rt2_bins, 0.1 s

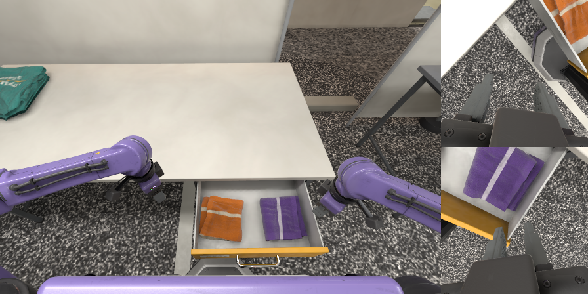R 314 -313 861, 0 0 -100, 65 -76 0, 29. L 368 208 871, 0 0 -100, -78 -63 0, 60. Base. Head 0 54. Camera 123 0 1454, 58 0 -81, 0 -100 0

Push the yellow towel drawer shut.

0 128 128 137 128 128 128 177 128 128 137 128 128 128 91 128 128 128 128 128
